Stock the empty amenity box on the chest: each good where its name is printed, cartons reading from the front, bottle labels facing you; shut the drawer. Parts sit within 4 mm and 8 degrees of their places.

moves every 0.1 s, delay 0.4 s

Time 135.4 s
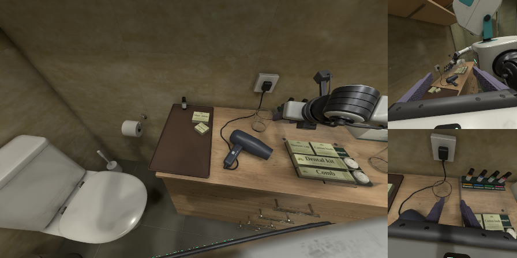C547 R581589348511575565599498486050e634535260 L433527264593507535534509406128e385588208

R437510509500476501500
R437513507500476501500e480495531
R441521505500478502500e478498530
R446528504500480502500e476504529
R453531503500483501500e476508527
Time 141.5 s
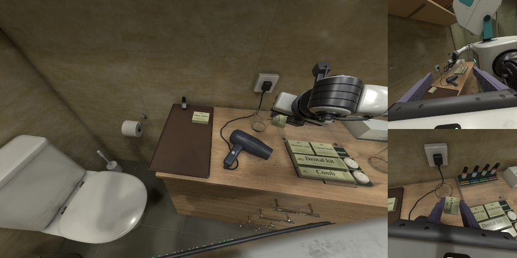C547 R589586342533574559584506445046e632532266 L433527264593507535534509406128e385588208

R557515485500528500500
R557514485501528500500
R556514485501527500500
R555514485501527500500
R549514487501524499500
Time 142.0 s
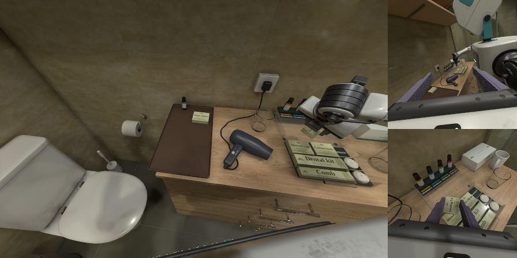C547 R621594334558574534543508410046e635536258 L433527264593507535534509406128e385588208

R542514490501520499500
R531513492501515499500
R521512494501510500500
R510507497500505500500
hold
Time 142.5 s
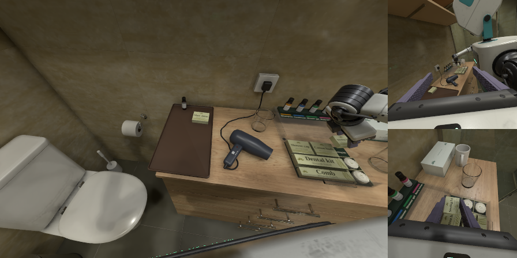C547 R650602327568573505497510401046e635537257 L433527264593507535534509406128e385588208

hold
hold
hold
hold
R500510501
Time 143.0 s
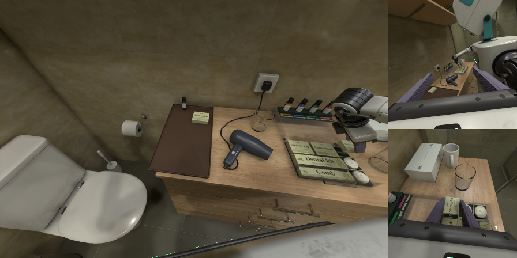C547 R655605325568573499487510401046e635537258 L433527264593507535534509406128e385588208

R499519501501501499500
R500518501
R500513500500500500500
R500508499e500498503
R499504500e500498502
Re501499501
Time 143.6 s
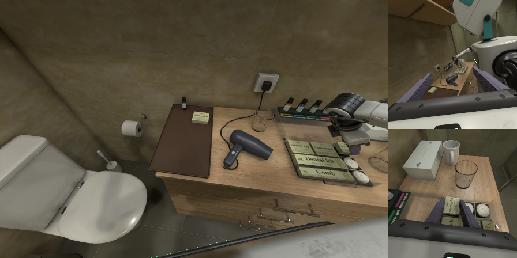C547 R655611326569572499487511401046e634538260 L433527264593507535534509406128e385588208

R500501500
hold
hold
R500500500500500500505
hold
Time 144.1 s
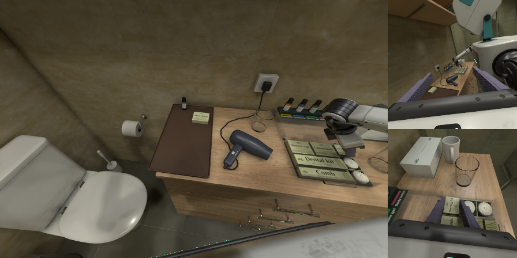C547 R655613326569573499487511401046e634538261 L433527264593507535534509406128e385589208

hold
hold
hold
hold
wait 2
R500488499500499500500
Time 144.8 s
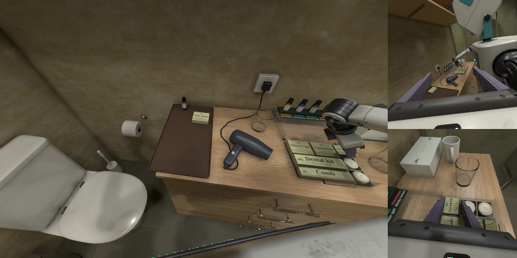C547 R655614326569573499487511401051e634538261 L433527264593507535534509406128e385589208

R498478497500497501500
R493479490499489503500
R487485483499481505500
R483492478498475506500e508512439
R481496475497472507500
R480499474496470507500
R480499473495470507500
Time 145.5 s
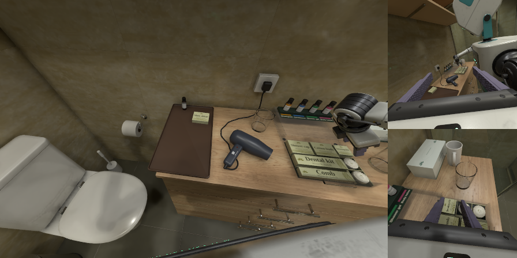C547 R652605321565576509503510400051e637538248 L433527264593507535534509406128e385589208

R480500473494470506500e486507441
R480501473494470506500e482504447
R480503474493471505500e482500453
R481504473493470504500e481496462
R480506473492470503500e482495466
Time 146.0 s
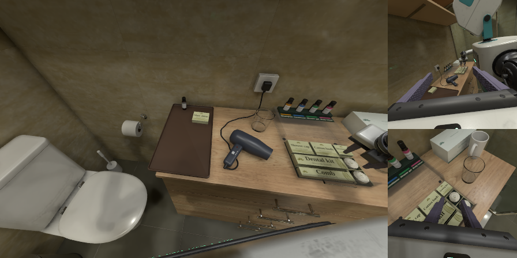C547 R641604307543584533555506416051e635544213 L433527264593507535534509406128e385588208

R480508473492471502500
R482515476493473502500
R485522478494476501500
R489521483495482500500
R492517488496487500500e498498498
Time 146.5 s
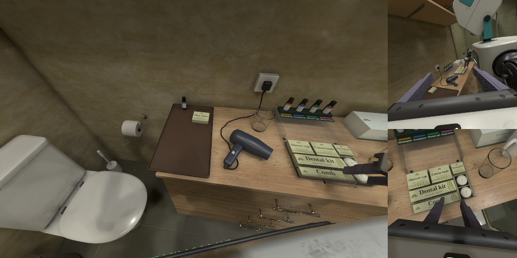C547 R630606292516591538590501457051e625542192 L433527264593507535534509406128e385589208

R496513499498493500500e503502505
R500510511e509504512
R502505515501500500500e509506513
R503502516503500500500
R504500522506500499500
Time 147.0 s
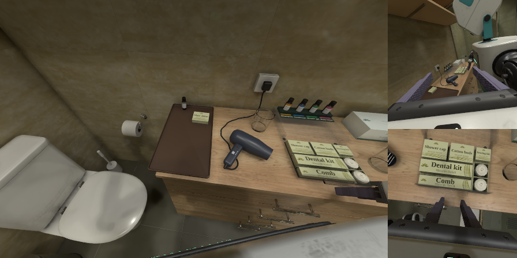C547 R625616285505594534599500487051e622540188 L433527264593507535534509406128e385588208

R504500529508500499500
R504501535509500499500
R506501539510500498500e509512518
R506500541511500498500e508514519
R505500541511500498500e508512520
